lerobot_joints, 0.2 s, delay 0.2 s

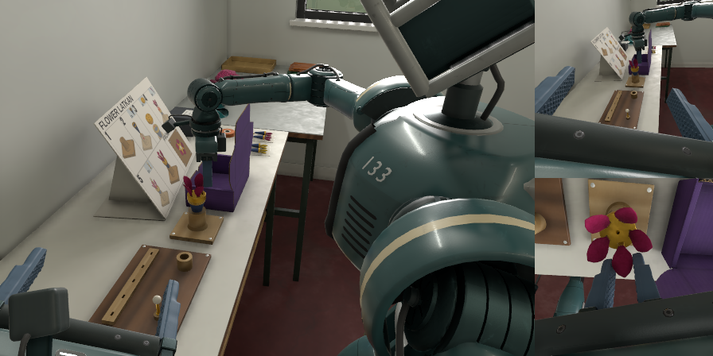R joints 81 68 -82 103 87 -92 -161, 439 -353 148, -1 -1 -100, 28 -96 1, 22. L joints 16 39 25 119 -58 84 -55, 372 237 363, 23 -97 -7, -92 -19 -33, 110. Torso joints 395. Base. Camera 198 504 632, 10 -87 -47, -99 -14 5
{"right_j1.pos": 81.0, "right_j2.pos": 67.6, "right_j3.pos": -81.6, "right_j4.pos": 103.1, "right_j5.pos": 86.6, "right_j6.pos": -91.8, "right_j7.pos": -160.8, "right_grip.pos": 20, "left_j1.pos": 15.6, "left_j2.pos": 38.8, "left_j3.pos": 24.6, "left_j4.pos": 118.7, "left_j5.pos": -58.1, "left_j6.pos": 84.4, "left_j7.pos": -55.4, "left_grip.pos": 100, "t1.pos": 395.4, "forward.pos": 0.0, "left.pos": 0.0, "turn_left.pos": 0.0}

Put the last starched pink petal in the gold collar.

{"right_j1.pos": 80.6, "right_j2.pos": 67.6, "right_j3.pos": -81.7, "right_j4.pos": 103.2, "right_j5.pos": 86.3, "right_j6.pos": -91.2, "right_j7.pos": -160.8, "right_grip.pos": 0, "left_j1.pos": 15.6, "left_j2.pos": 38.8, "left_j3.pos": 24.6, "left_j4.pos": 118.7, "left_j5.pos": -58.1, "left_j6.pos": 84.4, "left_j7.pos": -55.4, "left_grip.pos": 100, "t1.pos": 395.4, "forward.pos": 0.0, "left.pos": 0.0, "turn_left.pos": 0.0}
